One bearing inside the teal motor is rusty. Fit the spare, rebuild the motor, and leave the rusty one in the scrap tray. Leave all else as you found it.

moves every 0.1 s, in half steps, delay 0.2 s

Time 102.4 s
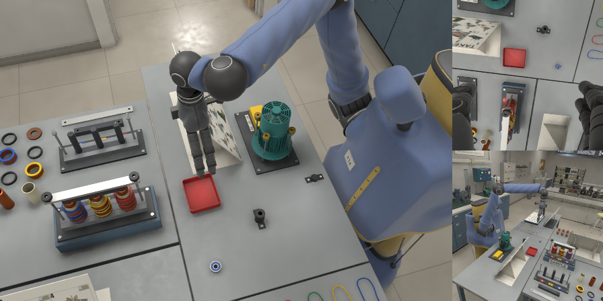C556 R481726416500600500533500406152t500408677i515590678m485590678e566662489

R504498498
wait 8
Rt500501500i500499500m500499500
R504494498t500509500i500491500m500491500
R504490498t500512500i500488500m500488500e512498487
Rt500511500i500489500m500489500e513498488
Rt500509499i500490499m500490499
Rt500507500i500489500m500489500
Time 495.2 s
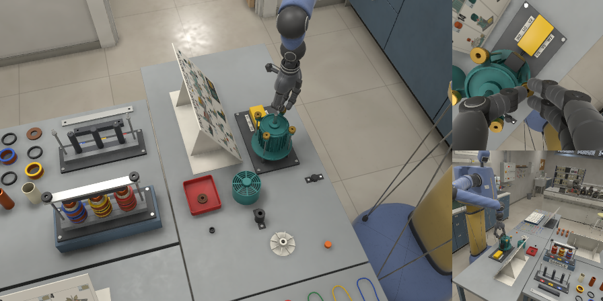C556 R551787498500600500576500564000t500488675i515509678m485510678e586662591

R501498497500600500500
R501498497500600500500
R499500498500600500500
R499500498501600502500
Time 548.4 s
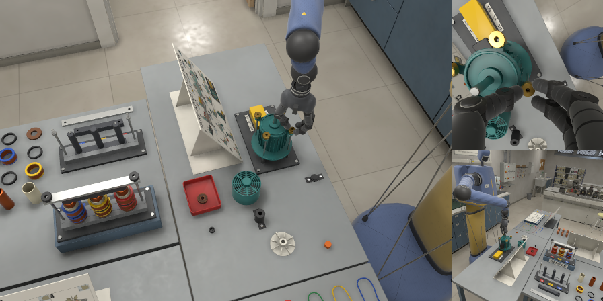C556 R557787475500600500599500488013t500482677i515517678m485517678e571660573

R502498499500400500500e502490504
R502494499500400500500
R503496497500400500500e498490496
R504498498500402500500
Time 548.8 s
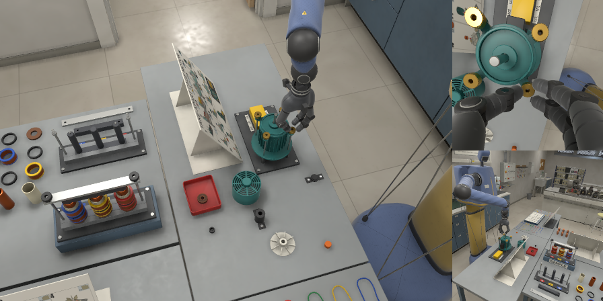C556 R557787475500600500583500556013t500482677i515517678m485517678e570658572

R504498498500400500500e500488500
R504496498500400500500
R503496497500400500500
R503498497500400500500e501494502
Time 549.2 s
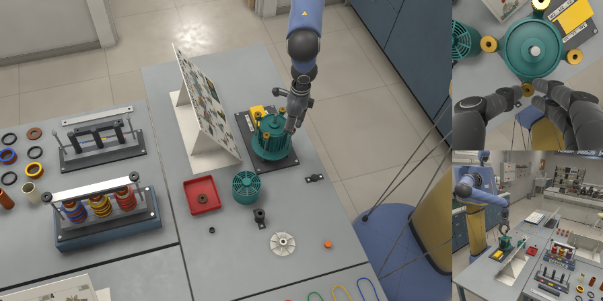C556 R557787475500600500525500597013t500482677i515517678m485517678e570655571

R502500499500402500500
R502500499500402500500e502488504
R504500498500400500500
R503498497500404500500
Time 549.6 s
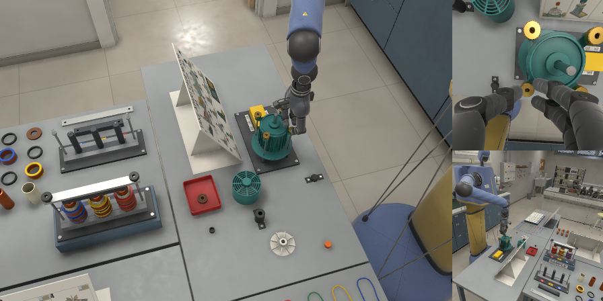C556 R557788475500600500455500589013t500482677i515517678m485517678e569654570

R504498498500436500500
hold
R503498501500496500500
hold
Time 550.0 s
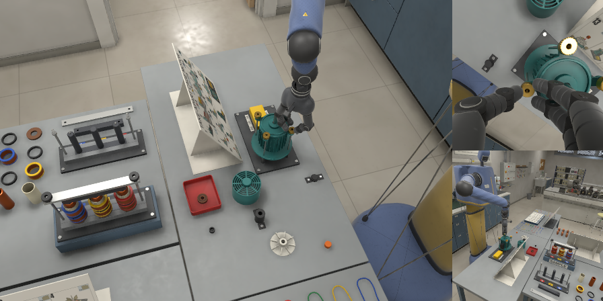C556 R557788475500600500420500560013t500482677i515517678m485517678e569653570

hold
Rt500504500i500497500m500496500
Rt500505500i500495500m500494500
R501496497500502500500t500505500
R502496499500508500500t500506500i500495500m500494500
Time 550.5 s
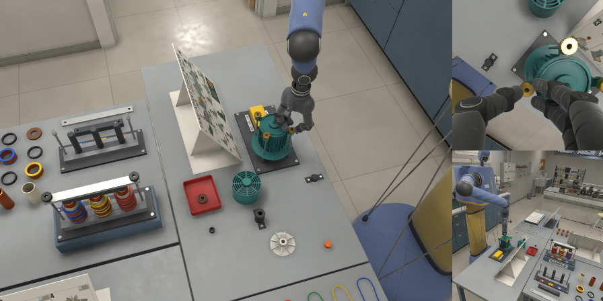C556 R557788475500600500420500560008t500484677i515515678m485514678e569653570

R502498499500520500500t500506500i500495500m500494500e504502505
R504500498500536500500t500506500i500495500
R502500499500564500500t500503499i500498500m500498499
R500500500500588500500t500507497i500495498m500494497e503510507
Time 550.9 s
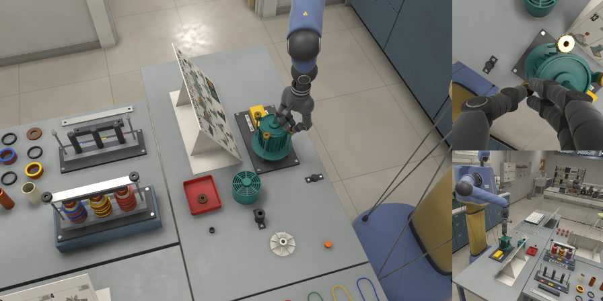C556 R557787475500600500429500570000t500489677i515510679m485509679e569653570

R502500499503598501500t500510494i500492496m500491495
R501500497503600501500t500513493i500491495m500490495
R501500497501600502500i500492496e506518509
R501500497501602502500t500513494
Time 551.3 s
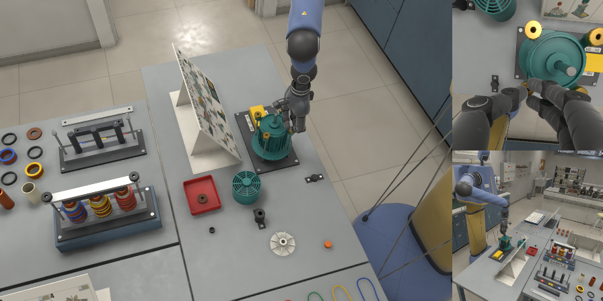C556 R557787475500600500487500599000t500489677i515508678m485509678e569655571

R501500497501602502500e505514507
R499500498500600500500
R499500498500600500500e506514509
R499500498501602502500
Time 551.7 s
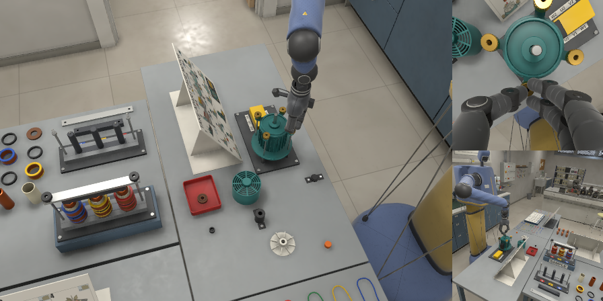C556 R557788475500600500556500583000t500489677i515509678m485509678e570657572

R499500498501602502500
R500500500501602502500e505512507
R500500500501600502500
R500500500501602502500
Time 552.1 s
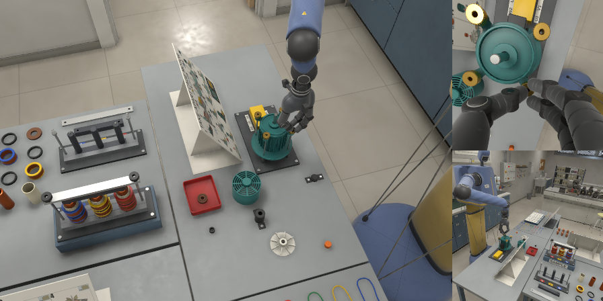C556 R557788475501600500597500526000t500489676i515509678m485509678e571660573

R500500500501602502500e504512505
R501500497503602501500
R500498496502602499500
R500498496500602500500e505512507
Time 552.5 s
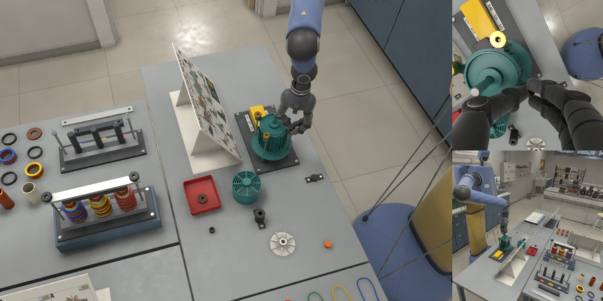C556 R557788475500600500590500455000t500490676i515506677m485513680e571661574

R500498496501602502500
R502498495501600502500
R503498497501598502500e504510505
R506498498500600500500
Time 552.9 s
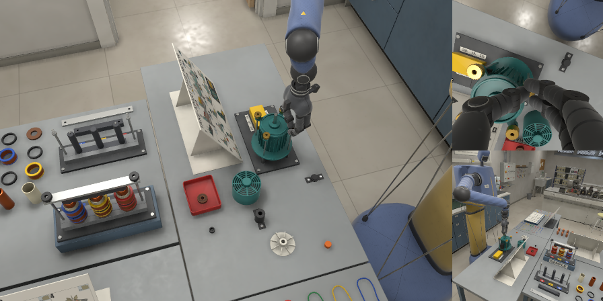C556 R557788475500600500537500407000t500492675i515503675m485509678e571664574

R507498495500600500500
R507498495500600500500e504512505
R506498493500598500500e503508503
R503498492498600501500e505508507
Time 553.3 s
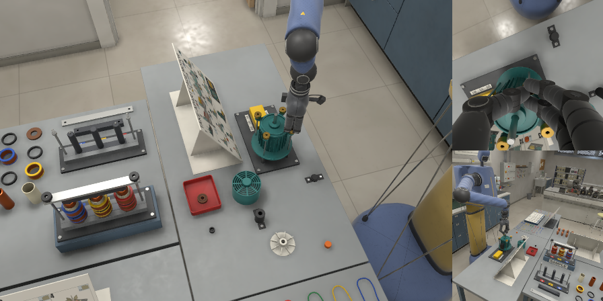C556 R557788476500600501466501406000t500492675i515503675m485504676e572666575

R501498493498600501500
R502498495498600501500m500495498
R501498493500600500500e505510507
R500498494501594502500
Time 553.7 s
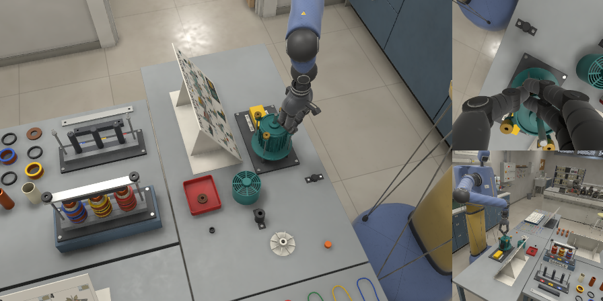C556 R557788476500600500413500450000t500491676i515503675m485503676e572668575

R499498492501558502500
hold
hold
hold
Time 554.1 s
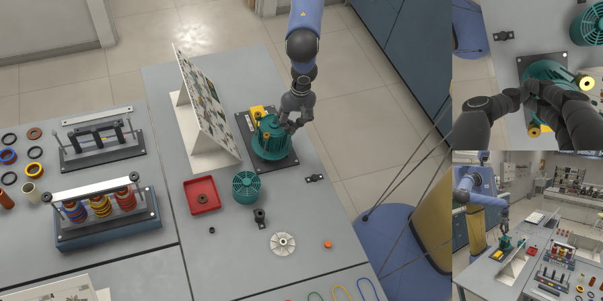C556 R558788475501600501400501492000t500491676i515503675m485503676e572668575

R500498496t500508496i500500499m500498498
R502498495499498503500t500501498i500506501m500504500
R502498495498490501500t500493501i500512503m500511502
R500496496498476501500t500490501i500513503m500512502
R500490496498446501500t500491502i500513504m500514503e503492503
